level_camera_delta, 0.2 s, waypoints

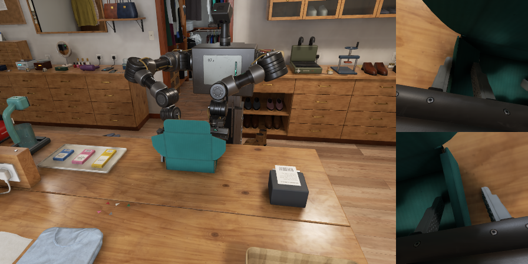R -149 622 932, -5 92 -40, -98 3 18, 64. L 46 574 887, -15 84 -52, -98 -5 20, 32. Base. Camera 638, -2 46 89, 100 3 0

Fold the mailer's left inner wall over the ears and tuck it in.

R499514500502500503501 L499520489497496495483 B500500500
